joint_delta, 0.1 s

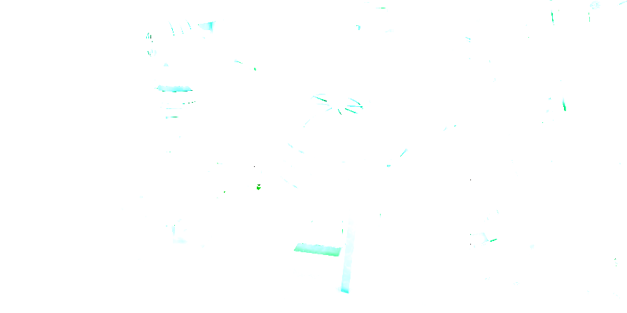R joints 112 27 -90 96 -69 98 -109, 432 -89 179, 0 0 -100, 0 -100 0, 128. L joints 108 102 -98 112 90 -101 -53, 303 517 65, 0 0 -100, -89 -45 0, 13. Torso joints 298. Base. Camera -231 837 403, 73 -58 -36, -62 -79 1

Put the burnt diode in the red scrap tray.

L496501496500498508499496 B500500500
